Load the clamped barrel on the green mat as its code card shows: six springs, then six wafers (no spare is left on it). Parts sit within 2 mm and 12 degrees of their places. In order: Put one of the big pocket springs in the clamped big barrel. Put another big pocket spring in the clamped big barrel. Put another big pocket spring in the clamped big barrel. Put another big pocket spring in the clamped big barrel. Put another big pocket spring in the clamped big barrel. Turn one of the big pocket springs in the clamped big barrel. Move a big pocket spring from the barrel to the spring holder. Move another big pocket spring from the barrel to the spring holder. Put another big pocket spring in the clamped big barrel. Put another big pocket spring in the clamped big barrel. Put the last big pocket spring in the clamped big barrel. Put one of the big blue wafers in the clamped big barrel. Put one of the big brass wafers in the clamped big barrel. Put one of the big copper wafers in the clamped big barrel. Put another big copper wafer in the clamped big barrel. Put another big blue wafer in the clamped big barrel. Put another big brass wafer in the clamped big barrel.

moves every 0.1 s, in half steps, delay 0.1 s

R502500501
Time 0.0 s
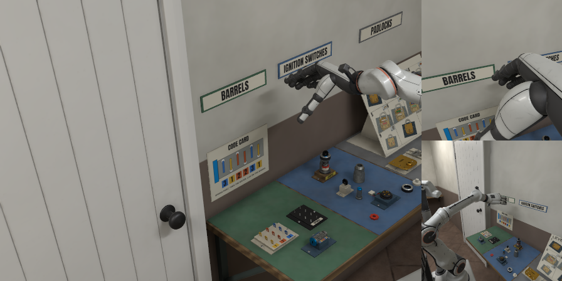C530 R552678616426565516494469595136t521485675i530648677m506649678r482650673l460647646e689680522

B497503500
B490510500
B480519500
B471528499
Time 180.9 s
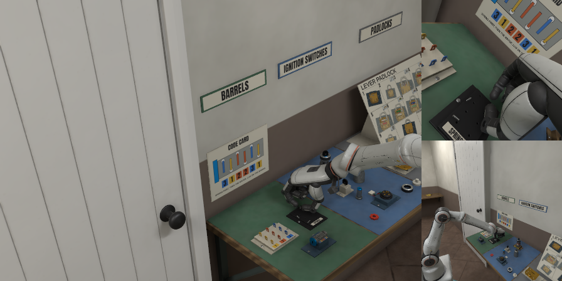C530 R554785623486598510418483554001t524550655i526584657m509562606r486557594l470556584e630680518

hold
Rt500504500i501495500
Rt500503500i501495500m499500500
Rt500503500i501495500
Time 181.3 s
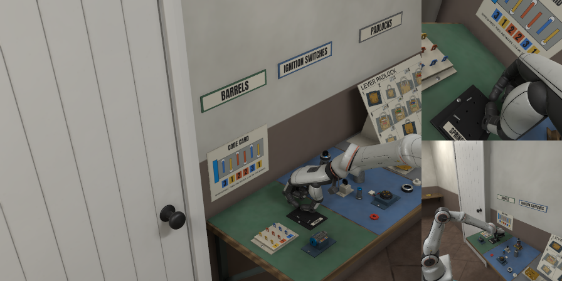C530 R554785623486598510418483554000t524555655i526579657m509562605r486557594l470556584e630680518

Rt500504500
Rt501501499i501498498m500500499r500500499
Rt501502499i501496498m500500496r500500496l500501497
Ri500496498m501500495
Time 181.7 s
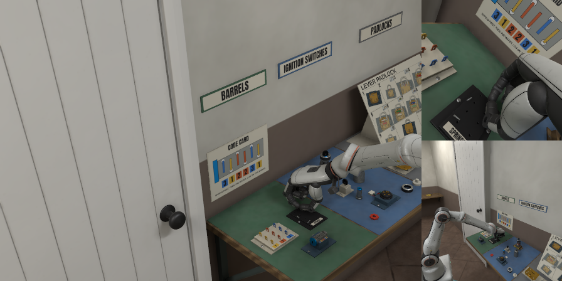C530 R554785623486598510418483554000t524557655i527576657m508561605r486557594l470556584e630680518

Rm501500495r500500496l500500496
Rm501500496r500501496l500501497
R502496501m500501497l500501497
Rm500501497r500501497
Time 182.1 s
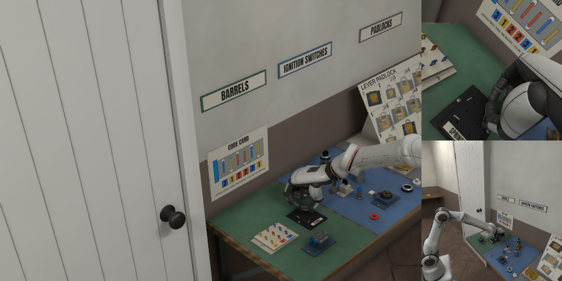C530 R554785623486598510418483554000t525557655i527575657m509562599r486557589l470557580e630680518

R502494501r499501498
R502494501l501500499
R502492499
R502488499
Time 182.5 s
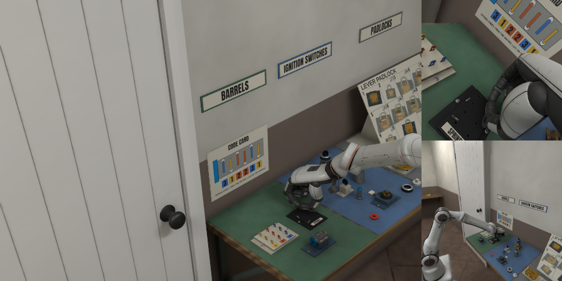C530 R555784623486598510418483554000t525557655i527575657m509563596r486558586l469558578e630680518

R502478501
R504468501
R504464501
R502468501
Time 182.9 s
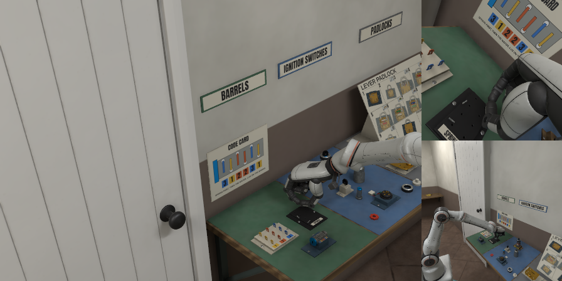C530 R555780623486598510418483554000t525557655i527575657m509563596r486558586l470558577e631679516

R502482501
R502492499
hold
hold
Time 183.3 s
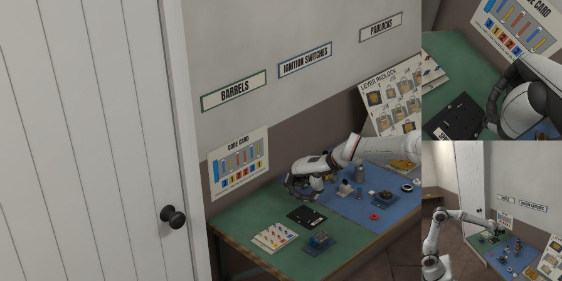C530 R555776623486598510418483554000t525557655i527575657m509563596r486558586l470558577e631679515

R504482495
R505462491499500502500
R507438483499500504500
R507426475494500505500
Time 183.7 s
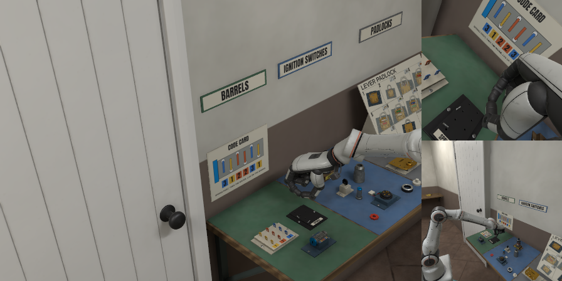C530 R556768621484598510418482554000t525557655i527575657m509563596r486558586l470558577e633677511

R508412467489502507500
R507408462485504508500
R504406457483504509500
R503404455482502511500
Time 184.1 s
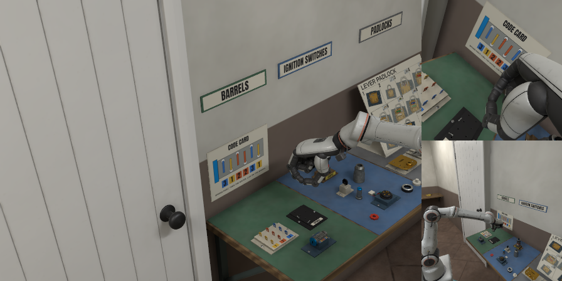C530 R556751614479598503420481557000t525557655i527575657m509563596r486558586l470558577e636675504

R506404454480502513500
R506404454480502513500
R504402453480502513500
R504402453480504513500
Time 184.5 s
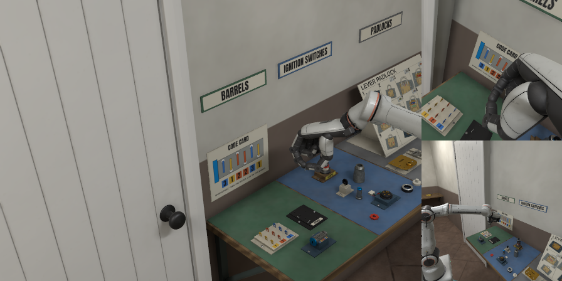C530 R556730603470595491423482561000t525557655i527575657m509563596r486558586l470558577e639674497

R504404453480504513500
R504404453480502513500
R503404455480502513500
R503404455480502513500
